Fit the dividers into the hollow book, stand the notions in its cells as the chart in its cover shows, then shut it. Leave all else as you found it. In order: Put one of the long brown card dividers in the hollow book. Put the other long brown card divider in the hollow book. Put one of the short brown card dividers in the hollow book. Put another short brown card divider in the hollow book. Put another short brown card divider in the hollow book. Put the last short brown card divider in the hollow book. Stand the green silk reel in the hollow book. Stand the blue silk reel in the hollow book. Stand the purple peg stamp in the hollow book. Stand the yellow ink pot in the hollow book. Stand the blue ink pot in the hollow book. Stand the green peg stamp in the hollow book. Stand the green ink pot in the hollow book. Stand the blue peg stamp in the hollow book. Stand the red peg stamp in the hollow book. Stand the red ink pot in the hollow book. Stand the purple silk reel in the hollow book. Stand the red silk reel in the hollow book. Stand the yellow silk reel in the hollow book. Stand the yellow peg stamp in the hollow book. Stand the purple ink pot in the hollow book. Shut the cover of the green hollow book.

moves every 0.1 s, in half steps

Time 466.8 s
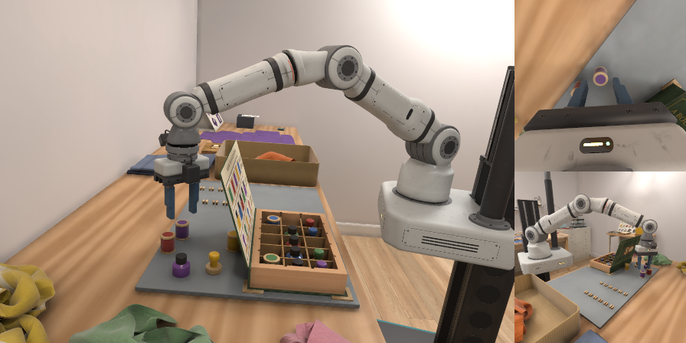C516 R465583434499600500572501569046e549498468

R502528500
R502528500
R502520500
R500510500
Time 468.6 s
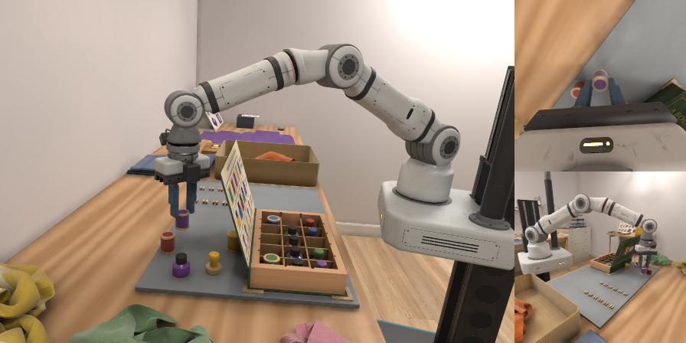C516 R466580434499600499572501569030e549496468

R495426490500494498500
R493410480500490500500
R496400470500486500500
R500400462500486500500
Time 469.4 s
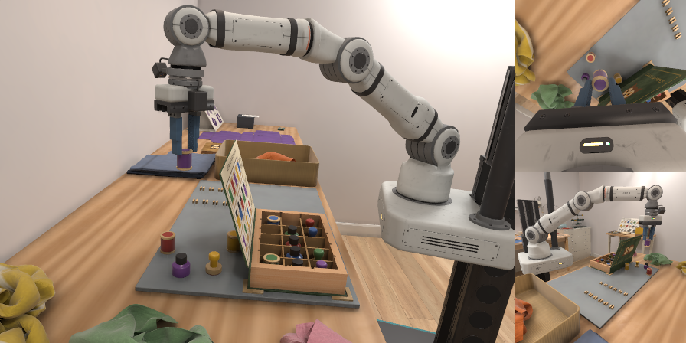C516 R471541423499600499559501581030e554491464

R582430490500484500500
R592446495500484500500
R602472499500484498500
R606498500500484498500
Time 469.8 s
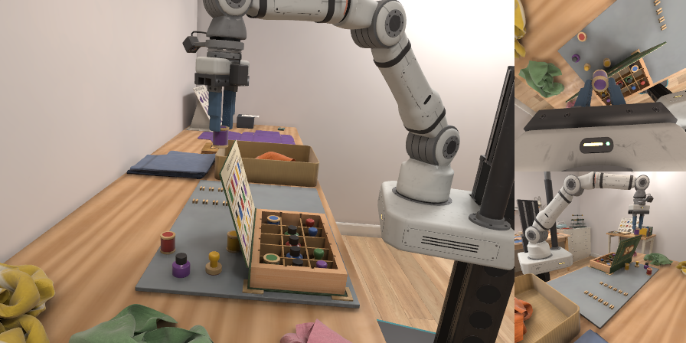C516 R490530421499600499549501587030e571471468

R596534501500484500500
R584562502500484500500
R566584503500486498500
R550596503500490498500
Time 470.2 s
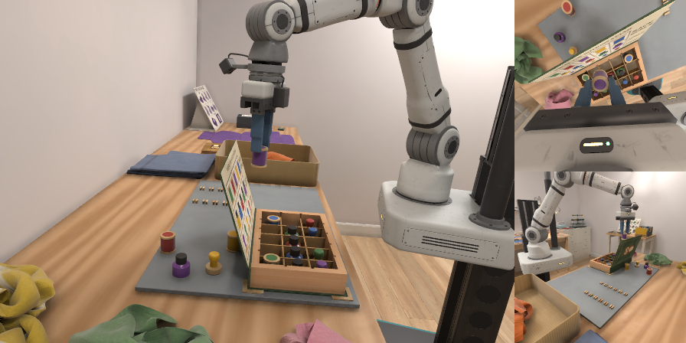C516 R508542422499600499539501592030e584461471

R538602502500490500500
R530604502500490500500
R522602503500490500500
R512594501500492500500
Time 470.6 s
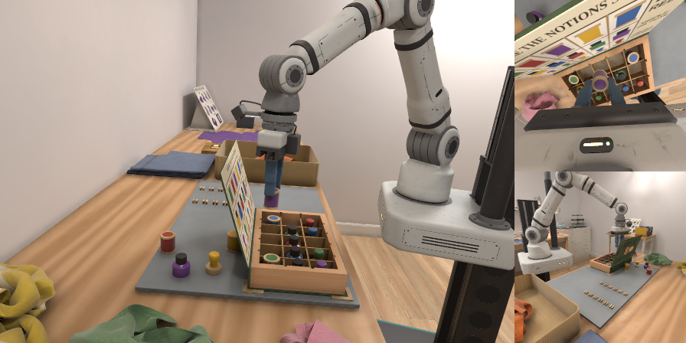C516 R515564422499600499532501595030e583462469

R506572500500494500500
R504548500500496500500
R502522502
hold
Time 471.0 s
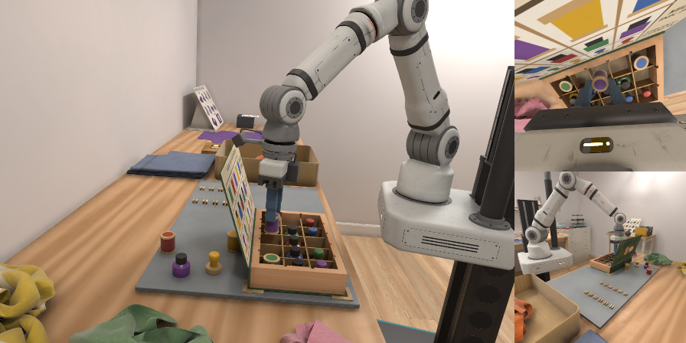C516 R515575422499600499529501596030e580465466

hold
hold
R500510500
R502524500500498500500
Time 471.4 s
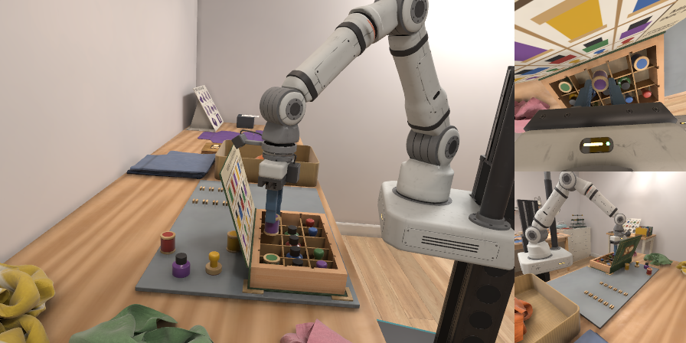C516 R515577422499600499529501596030e580465466

R502536500
R500542500
R500540500
R500532500
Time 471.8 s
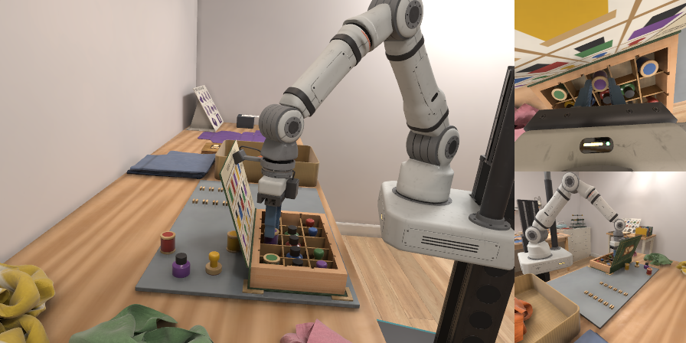C516 R516585422499600499528501596030e577468464

R500520500
R500510500
R500504500
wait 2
R500502500500500500510
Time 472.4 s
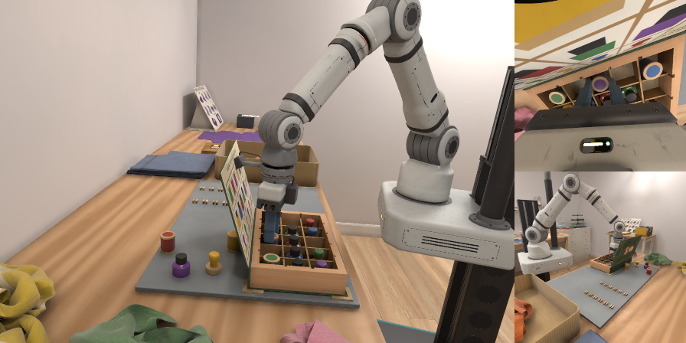C516 R515587422499600499528501596030e575470463

R500502500500500500506
hold
hold
R502488500
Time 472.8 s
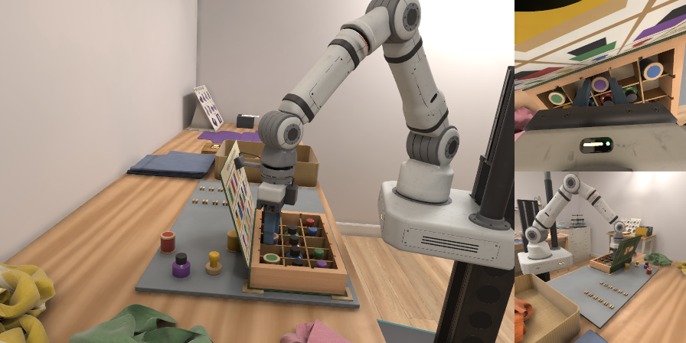C516 R515588422499600499528501596036e575470463

R500470500
R498448500
R494424498
R490408497500500498500
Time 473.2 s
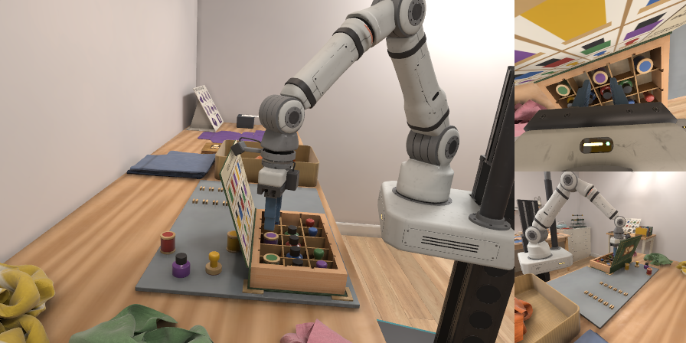C516 R515577422499600499528501596036e579466466

R486400495
R478400493
R470400492
R460404492500500498500
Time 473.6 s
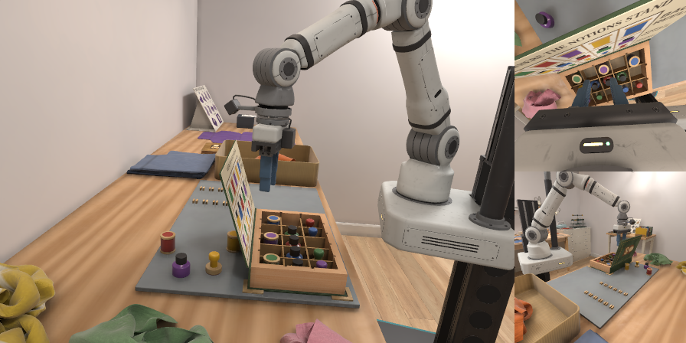C516 R511556421500600499528501596036e583462469

R449410491
R435424489500500496500
R419440490
R408470495
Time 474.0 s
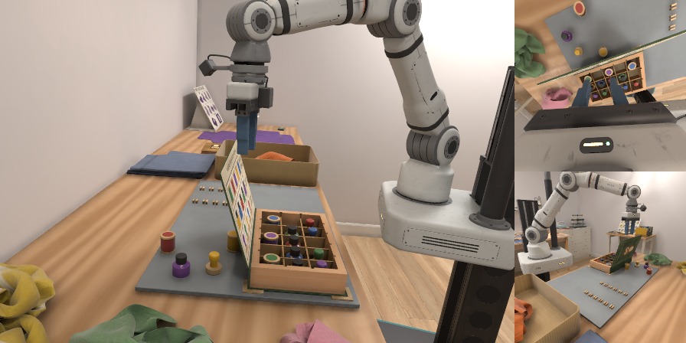C516 R497538419502600499528501596036e575468467

R404504499500500502500
R406536503500502504500
R414562505502502506500
R426578506502500508500
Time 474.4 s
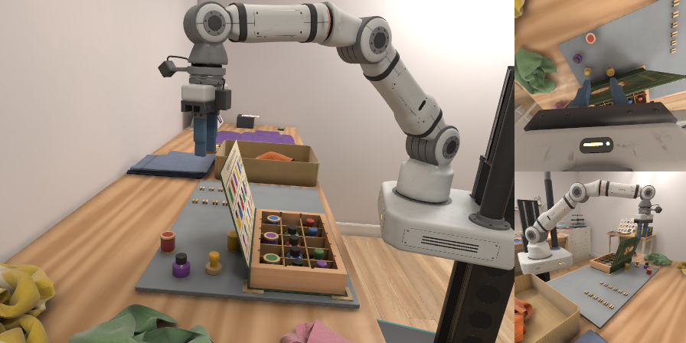C516 R478544419500600500529500596036e560484463

R438586505500500506500
R446590501500502504500
R452596497
R462596494500502500500
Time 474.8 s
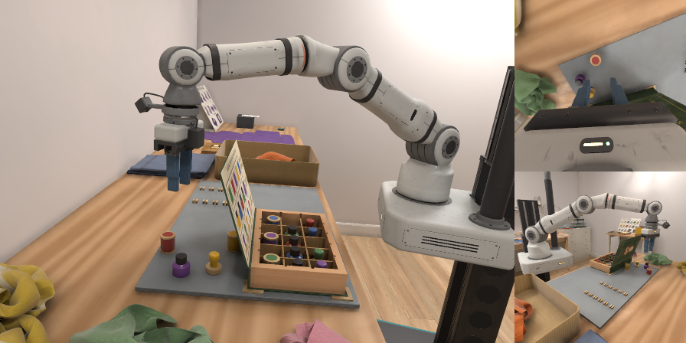C516 R466563419498600500530501596036e550500461

R470590496498500498500
R480576495
R490556495500498498500
R498530496
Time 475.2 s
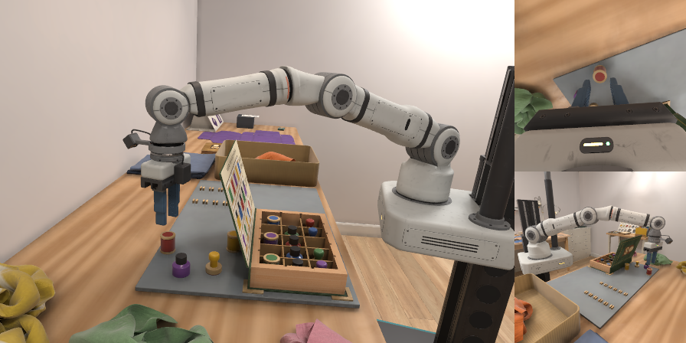C516 R461580418499600500529500596036e545514459

R500512498
hold
R500498500
hold
hold
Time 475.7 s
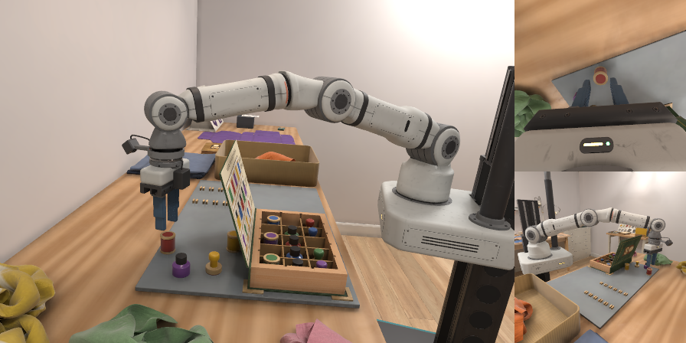C516 R461581418500600500529500596036e545516459

R502508500500498500510
R502516500
R502526500
R502528500
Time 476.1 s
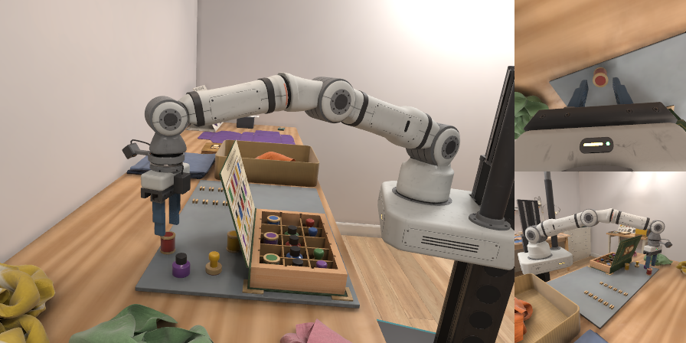C516 R461585418500600500528500596046e544516459

R500524500
R500514500
R500506500
hold
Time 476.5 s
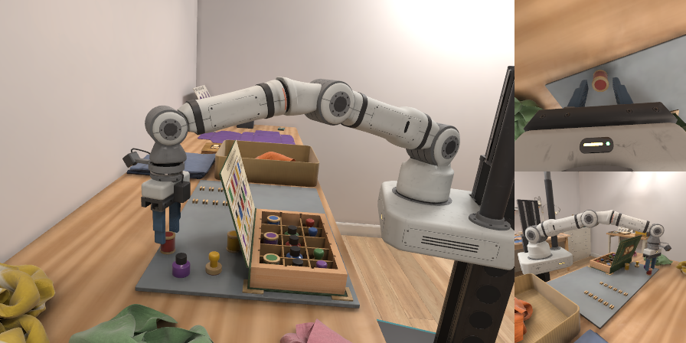C516 R461588418500600500528500596046e544517459

hold
hold
R500498500498500500460
R500500500498500500460
R500500500500500500460
